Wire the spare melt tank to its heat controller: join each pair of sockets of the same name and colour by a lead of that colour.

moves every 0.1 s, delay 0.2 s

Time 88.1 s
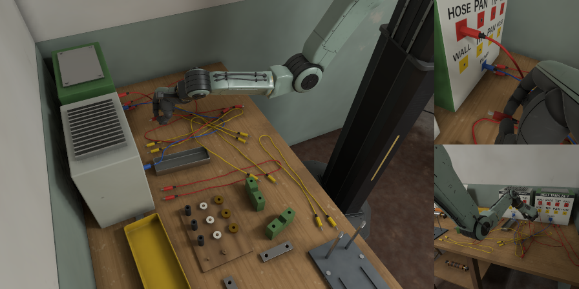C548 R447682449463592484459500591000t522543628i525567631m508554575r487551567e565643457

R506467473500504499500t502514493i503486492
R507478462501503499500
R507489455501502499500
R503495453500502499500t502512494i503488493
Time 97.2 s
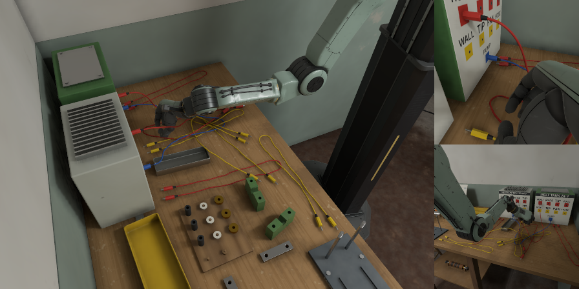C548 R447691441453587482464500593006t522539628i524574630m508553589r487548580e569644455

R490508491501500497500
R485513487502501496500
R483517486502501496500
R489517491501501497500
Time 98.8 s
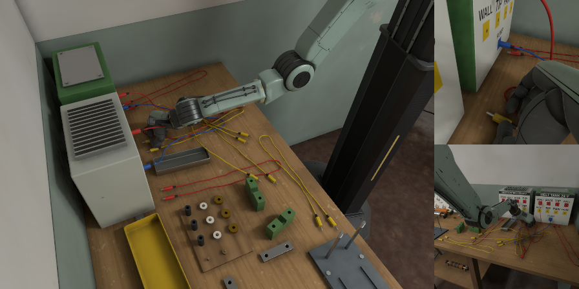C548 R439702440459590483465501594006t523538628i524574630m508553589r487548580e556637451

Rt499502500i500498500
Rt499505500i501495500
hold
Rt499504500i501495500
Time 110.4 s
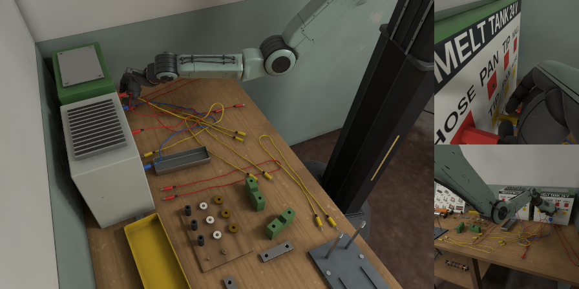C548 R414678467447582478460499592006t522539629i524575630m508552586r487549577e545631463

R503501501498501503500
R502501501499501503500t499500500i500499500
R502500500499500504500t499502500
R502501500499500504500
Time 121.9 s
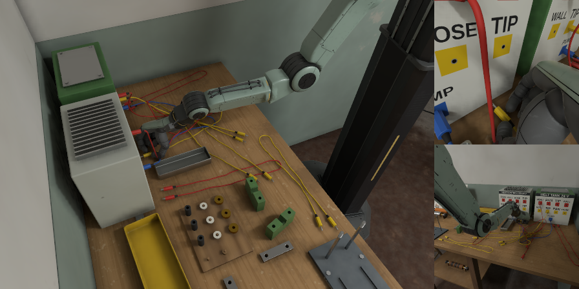C548 R440703423476590463418501557008t523537628i524576631m508553589r487549579e562642456

Ri500495500
Ri500495500
Rt499502501i501495500
Rt499502501i501495500
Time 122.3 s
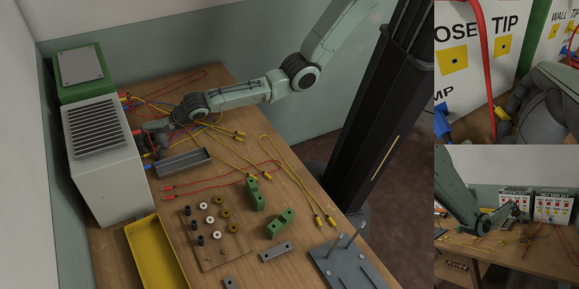C548 R440703423476590463418501557004t524540628i524572631m508552589r487549579e562642456

Rt498500500i500498499
Rt499504498i501494497m500500498r500500498
Rt499508496i501491495m500500496r500500496
Rt499509496i502491495
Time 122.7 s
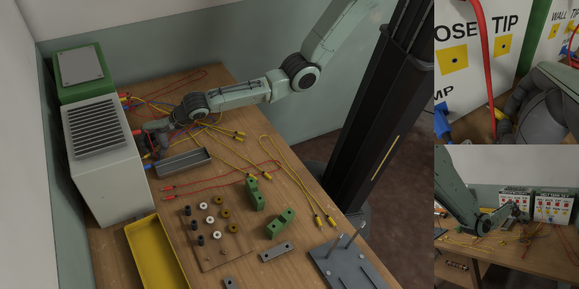C548 R440703423476590463418501557000t524541629i525568631m508552589r487549579e563642456

Rm500500496r500500497
Rm500500496r500500497
Ri501492496r500500497
Rm501500496r500501497
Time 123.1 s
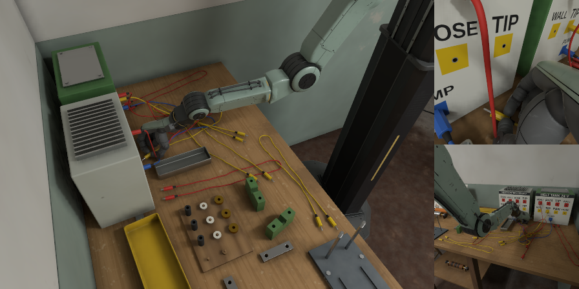C548 R440703423476590463418501557000t524542628i525566630m508553585r487549575e563642456

Rm501500496r500501497
hold
Rm500500497r500501497
Rt500509497i502491496m500501497
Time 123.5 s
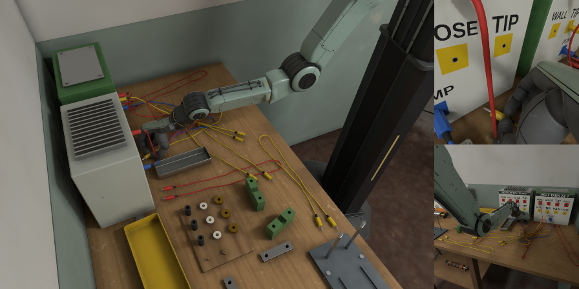C548 R440703423476590463418501557000t524542628i525566630m508553580r487549571e563642456

R503499502t500514494i503487493r500501498
R507493504i503486492r500501499
R512484506501503500500t500515493
R518474508501507500500i498485491
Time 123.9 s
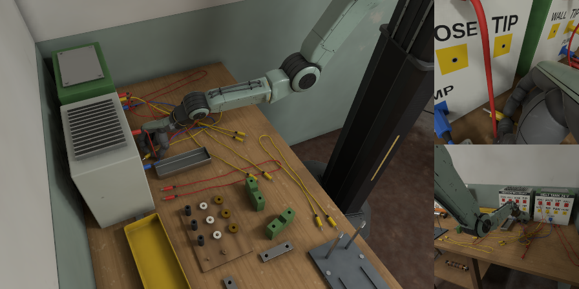C548 R441703424476590464418501557000t524542628i527566631m509554576r487551568e563642456

R519464507500511500500t502515492i503485491
R517458507500514500500
R514456506501515499500
R513457506501516499500
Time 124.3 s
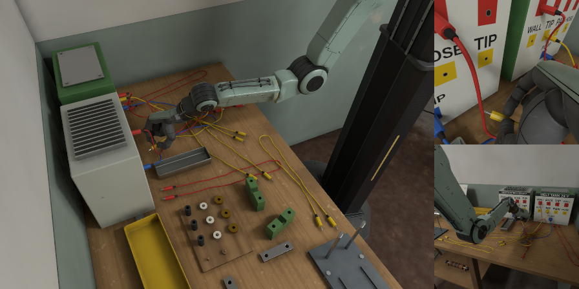C548 R447692427472590467424500565000t522543629i526566632m509554576r487551568e570646458

R510461505501516499500
R505468503500515499500
R495483499500514499500
R483500496501514499500
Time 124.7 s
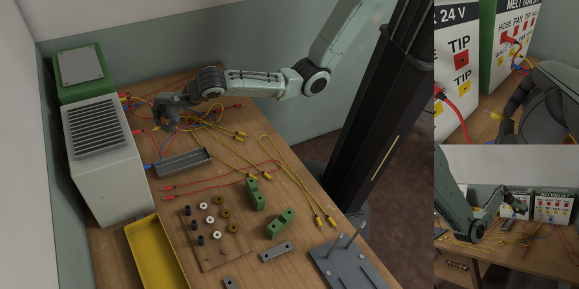C548 R453674430465590475441500581000t522542629i525566632m509554576r487551568e571645455

R476512494501513499500
R474517492500510499500
R478516494500507499500
R485511496500505500500
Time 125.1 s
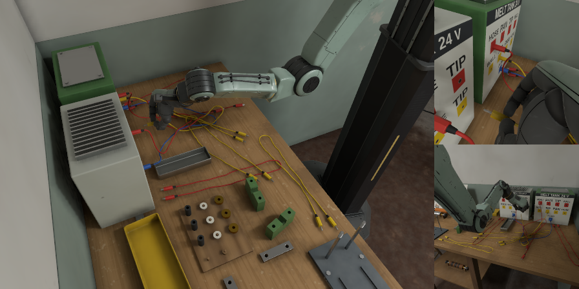C548 R447673429462591483459500591000t522542629i525566632m509554576r487551568e561639448

R493506498500503500500
hold
hold
hold
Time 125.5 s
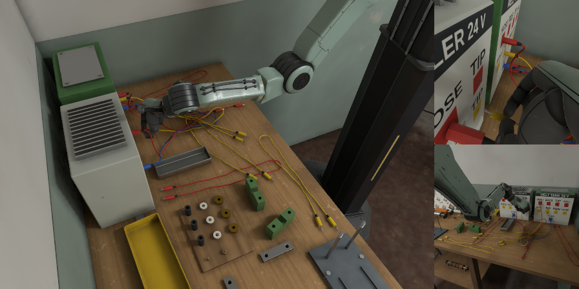C548 R440679427462591487467500594000t522542629i525566632m509554576r487551568e553633444

hold
hold
R499499500501499499500
R498499500501498497500
R498499501501497496500
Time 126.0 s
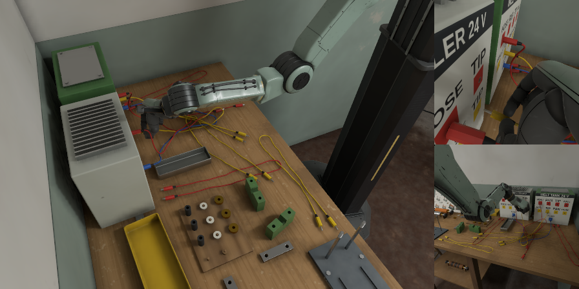C548 R440678427462591486467500594000t522542629i525566632m509554576r487551568e553633444

R499500501502497496500
R499500501502497497500
R499499500502497497500
R497499499501498498500
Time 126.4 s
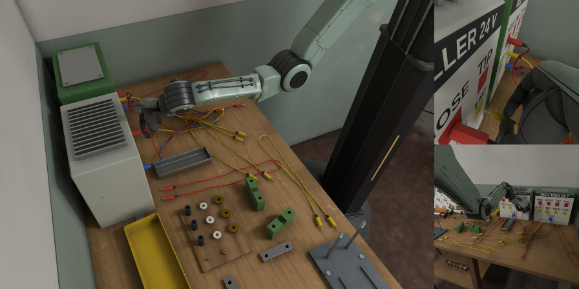C548 R439678427467594487463500593000t522542629i525566632m509554576r487551568e551632444

R495499497500499499500
R494500497
R494500497
hold
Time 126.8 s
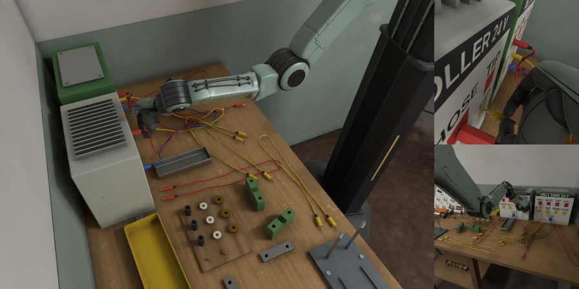C548 R438678427470595488460500592000t522542629i525566632m509554576r487551568e549630443

hold
R498499499
hold
hold
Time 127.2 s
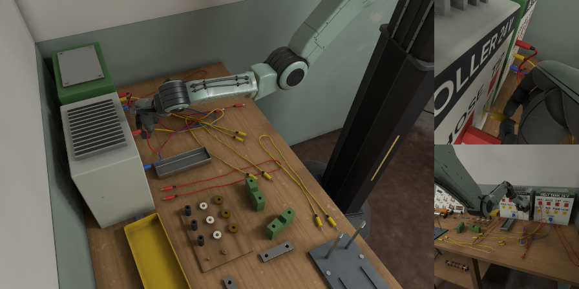C548 R437678426470595487460500592000t521543629i525566632m509554576r487551568e548629443

hold
Rt503517492i504484490
Rt504522488i505479486
R497499498i505479485
R496500498t504523487i505478485
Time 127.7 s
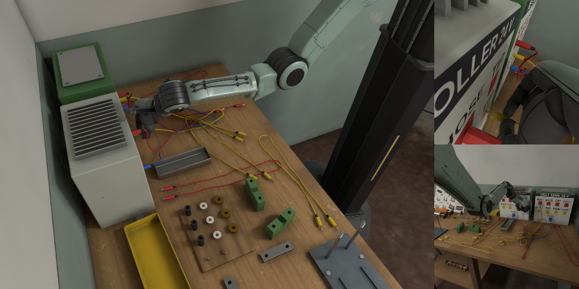C548 R437678426470595487460500592000t521543629i524566632m509554576r487551568e548629443

R496499498
R496499498
R496500498i505477484
hold
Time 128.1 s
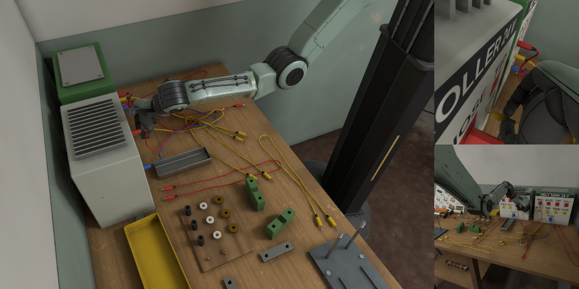C548 R436678426470595487460500592000t521543629i524567632m509554576r487551568e547629443

hold
R498500498499500502500t504519490i504480487r500501499
R498499498498500505500t503515492i503484490m500501499
R499499498497500507500t503513494i503486492
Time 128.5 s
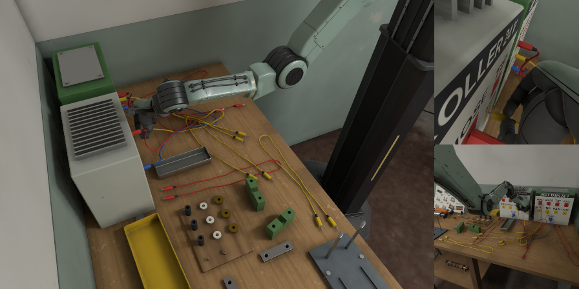C548 R436678426469594487460500592000t521544629i525567632m509554576r487551568e547628443

R499499498496500509500t503511495i502487493
R499500499496500510500t503510495i502489493
R499500499496500510500t503509496i502489494
R499500499495500510500t502508496i502490494
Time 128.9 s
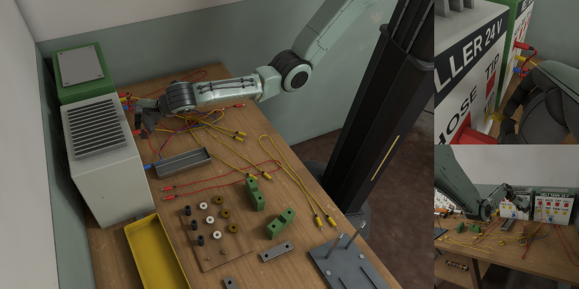C548 R435678426459589482460500592000t521543629i524567633m509555575r487552567e552633445

R499500499495500510500i502491495
R499500499496500509500
R499499499497500507500t502508497
R499499498499500503500t502507497
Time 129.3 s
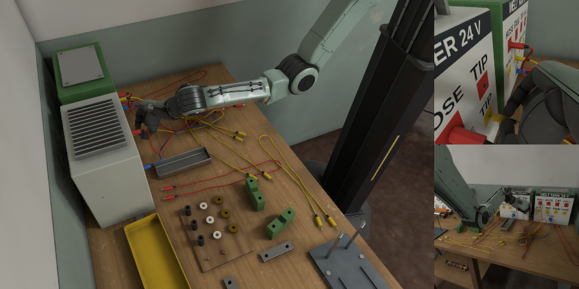C548 R435678426447581477460500592000t521543629i524567633m509555575r487552567e558638448

R499498498501500499500
R499499498501500498500
Ri501492495
R499499499
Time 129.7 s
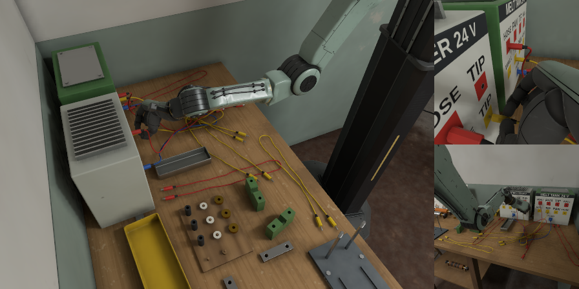C548 R435678426445580476460500592000t521543629i525567633m509555575r487552567e560639448

hold
Rt502509496i502489494m500499502r500499501
Rt504517491i504483489m500499503r500499502
R499499498t505525485i506476482
Rt505526484i506474481m499500500
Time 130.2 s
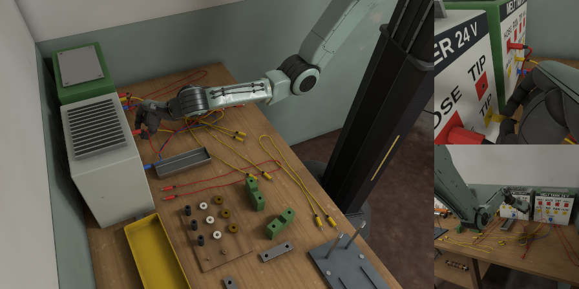C548 R435678425445580476460500592000t521543629i524567633m509554576r487552567e560639448

Rm500500499r500500499
R497499497i506474480m500500498
R494499496
R493499495
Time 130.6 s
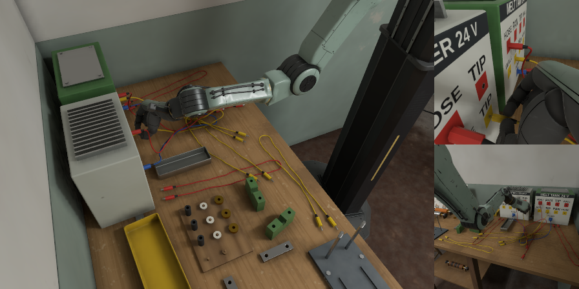C548 R435678425445580476460500592000t521543629i524567633m508554577r487551569e560639448

R491499494
R490499494
R489499494
R490498494
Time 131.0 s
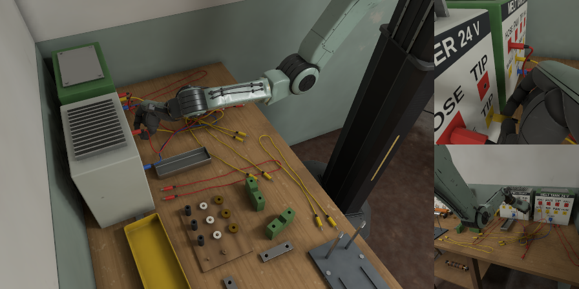C548 R434678425445580477461500592000t519544629i524567633m508554576r487551568e558638448

hold
hold
R491499494
R490499493
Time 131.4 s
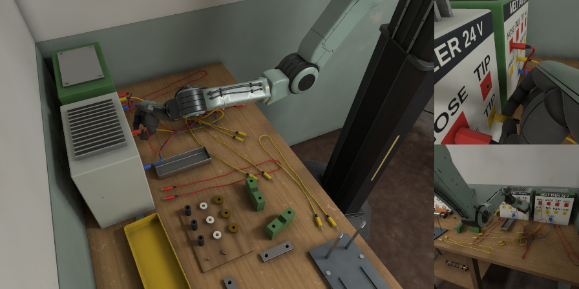C548 R433678425445580477461500592000t518544628i524567633m508554576r487551568e557637447

hold
hold
R489499493
R488499492
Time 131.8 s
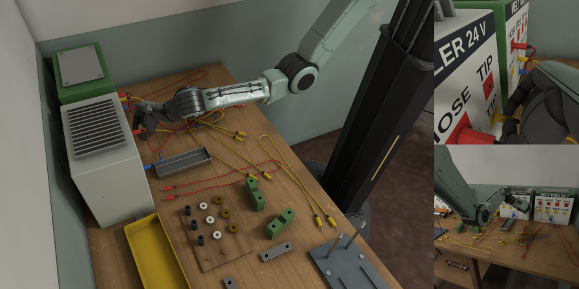C548 R433678424445580477461500592000t518544628i524567633m508554576r487551568e557636447

hold
hold
hold
R489499493
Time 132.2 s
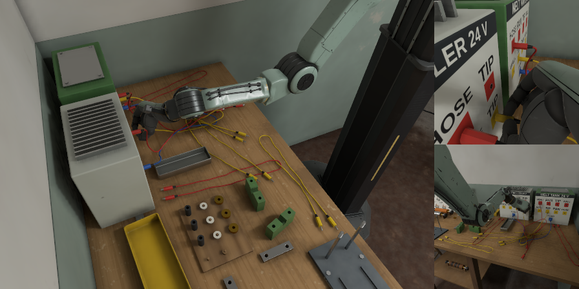C548 R433678424445580477461500592000t517544628i524567633m508554576r487551568e556636446

R488499492
hold
hold
R493499496
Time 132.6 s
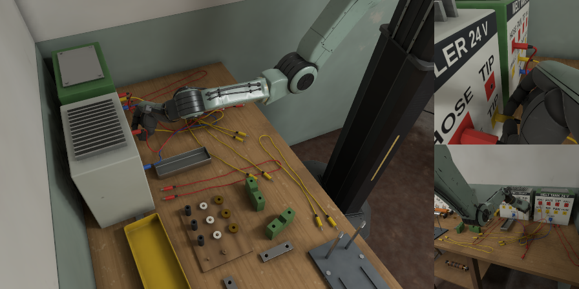C548 R433678424445580477461500592000t517544628i524567633m508554576r487551568e556636446

R498499500
R500500501
R501500500
hold
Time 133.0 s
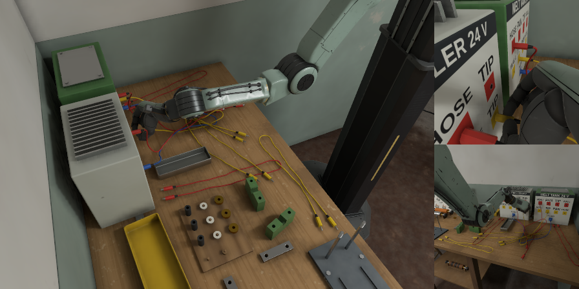C548 R433678424445580476461500592000t517544628i524567633m508554576r487551568e557637447

R500499500
hold
hold
R501498501t507522487i505476483m500500501
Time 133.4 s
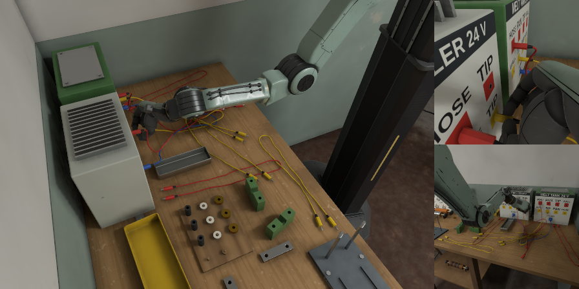C548 R433678424445580476460500592000t518544628i525567633m508554576r487551568e558637447

R503496502t506511493i503489490m500499506r500499505
R508489504t505498499i500504496m500501509r500499506
R514483506t503501500i499501498m500499511r500497509
R526493510t502499500i498504499m499500508r500498508
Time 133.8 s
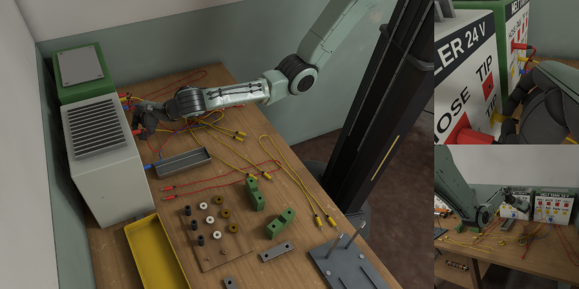C548 R434678425445580476460500592000t520543629i526567633m508553580r487550570e558638447

R536511514500499500500t500494501i498506501
R537519515500494500500m500500502
R535519514500489499500
R527514512501486499500t500499500
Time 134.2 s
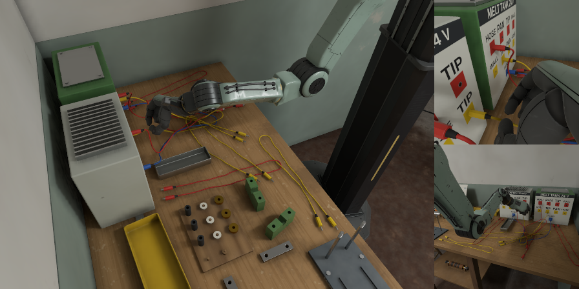C548 R446677429445580475459500591003t523540629i524572630m508553589r487548579e568644452

R519507509501484500500
R515503506500483500500
R513503506500482499500
R513502506500482499500
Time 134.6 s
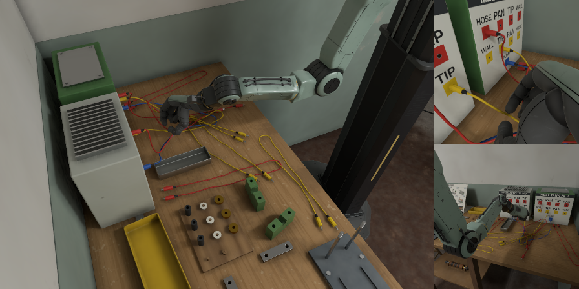C548 R457682434453581464439499579006t522538629i524574631m508553590r487548580e584650461

R513502506500483500500
R513502506501483500500
R513502506501482500500
R514503506500482499500
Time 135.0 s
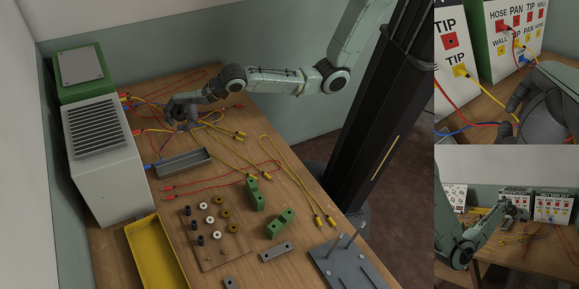C548 R464683436465581453420500560006t522538629i524574631m508553590r487548580e592652467

R513502506500483499500
R513503506501483500500
R514503505501482500500
R514502505500482500500
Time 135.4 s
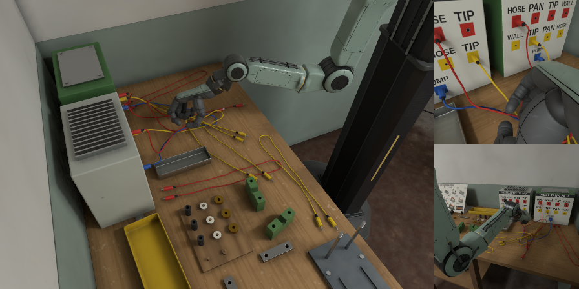C548 R470684438479582447407500536006t522538629i524574631m508553590r487548580e596653469

R513502506500483500500
R512502506501483500500
R512502505501482499500
R513502505501482499500
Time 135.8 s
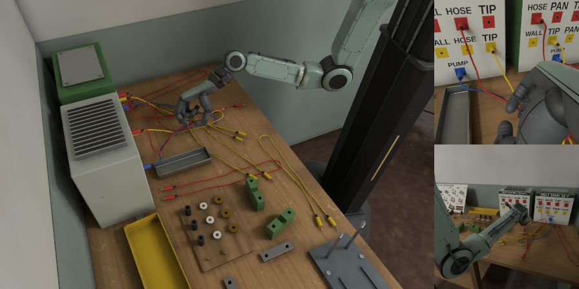C548 R477685440493582443401499510006t522538629i524574631m508553590r487548580e597653471

R513502505501482500500
R513502505501482500500
R513502505501483500500
R513503505500483499500
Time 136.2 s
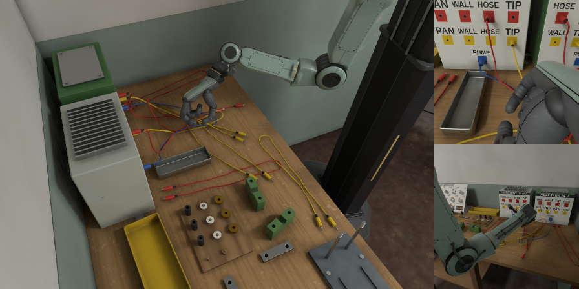C548 R484686443511583446402499479006t522538629i524574631m508553590r487548580e591652473

R514502505500482499500
R516503506501482500500
R518503507501483500500
R521503507501483499500
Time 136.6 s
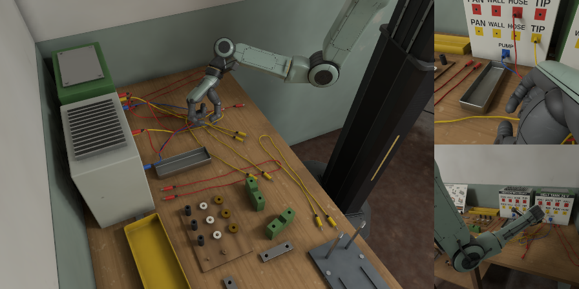C548 R490687445523584450410499457006t522538629i524574631m508553590r487548580e587651475

R523503507500482500500
R523504509500482500500
R524504509501483499500
R522504507501485499500
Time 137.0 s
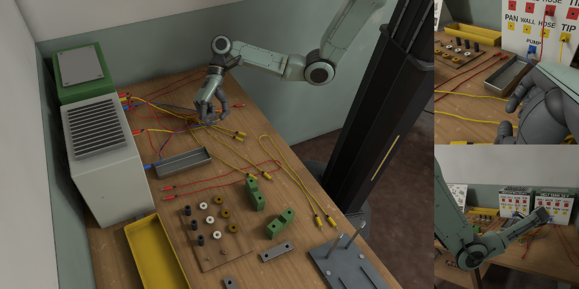C548 R501688449535584459425499434006t522538629i524574631m508553590r487548580e584651476

R518503506501487500500
R513502504501490500500
R509502503500494499500
R504501501500497499500
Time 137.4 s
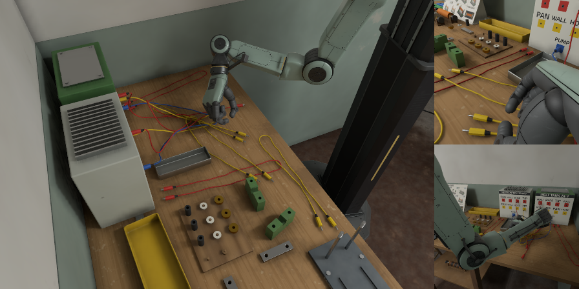C548 R510690452542585468441499420006t522538629i524574631m508553590r487548580e583650477

R501500500
R500500500
hold
R501501499500500501500
R506504496501498502500
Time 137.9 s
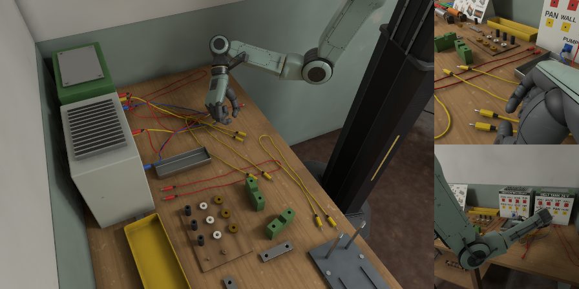C548 R512690453544584470444500417006t522538629i524574631m508553590r487548580e583650477

R513509492503496504500
R519516488504494506500
R521520486504493506500
R513519491502496504500
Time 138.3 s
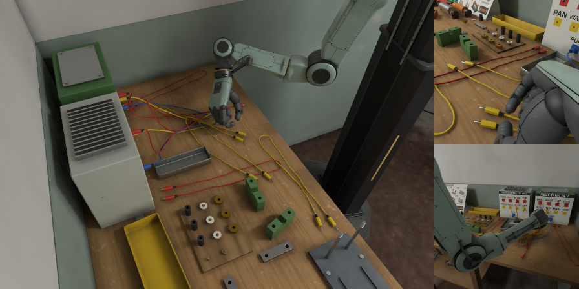C548 R517695450541588476449500414006t522538629i524574631m508553590r487548580e589652475

R505516498
R502511504
R503506507500500500500
R504504509
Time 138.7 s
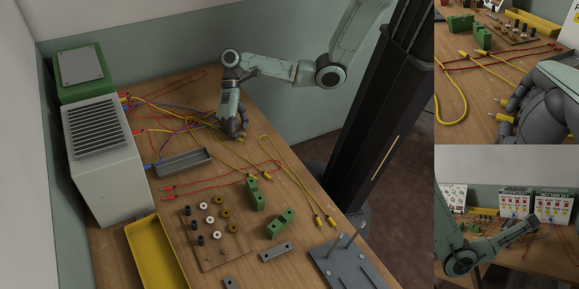C548 R520701448539590479452500412006t522538629i524574630m508553590r487548580e593653474

R505505510
R503507509i500501501
R502508507
R501507504
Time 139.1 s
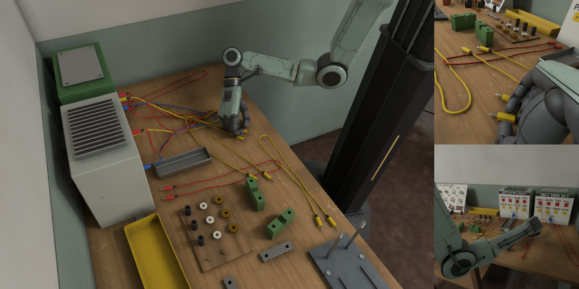C548 R522702452537590478452498412005t522538629i524573630m508553590r487548580e594653474

Ri499502501
hold
Rt499499501
Rt499499501
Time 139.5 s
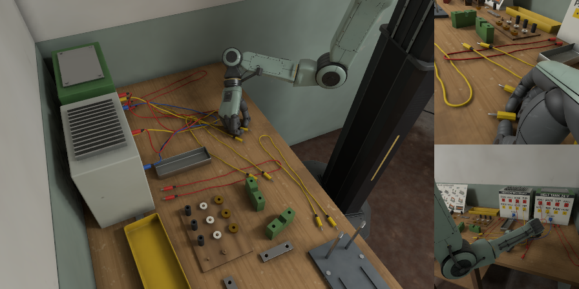C548 R522703453538590479452499412006t523539628i524574631m508553590r487548580e594653474

Rt499500501i500499500
Rt499504500i500495500
hold
Ri500495500
